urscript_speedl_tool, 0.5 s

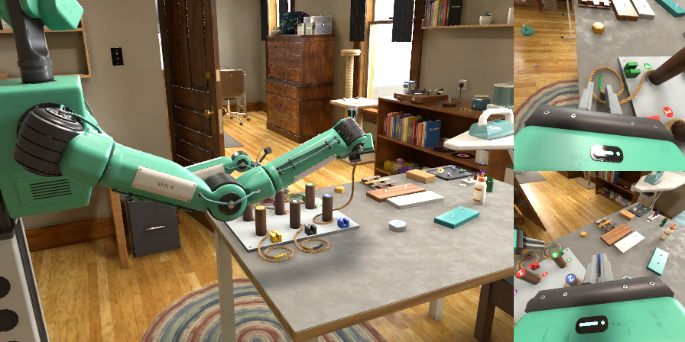R 296 366 1270, 29 49 82, 95 -21 -22, 6. L 91 582 1558, 79 60 10, 12 0 -99, 22. Base. Camera 1420, -1 31 95, 100 3 0

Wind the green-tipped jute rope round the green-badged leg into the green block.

speedl(in_tool([-0.087, -0.164, -0.100, -0.08, -0.05, 0.14]), a=5) # right
rq_move(254) # right
speedl(in_tool([0.000, 0.011, 0.072, 0.04, 0.00, -0.04]), a=5) # left
rq_move(204) # left
set_base([0.000, 0.000, 0.000])
